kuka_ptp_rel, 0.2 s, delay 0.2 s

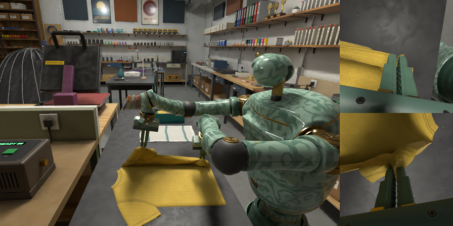R joints 96 16 -58 69 115 -136 9, 657 -123 927, 14 2 -99, 99 -5 14, 5. L joints 110 10 -96 114 -111 72 -11, 384 -98 864, -4 -39 -92, -100 10 0, 3. Torso joints 189. Base. Camera 634 690 1349, -11 -94 -32, -99 11 2

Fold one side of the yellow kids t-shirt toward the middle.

R: PTP_REL {A1 -1.22, A2 -2.60, A3 1.57, A4 -0.48, A5 -3.19, A6 0.34, A7 -3.01}
R: GRIP(7.0)
L: PTP_REL {A1 -1.48, A2 2.92, A3 0.44, A4 2.13, A5 -0.81, A6 -2.14, A7 0.12}
L: GRIP(2.0)
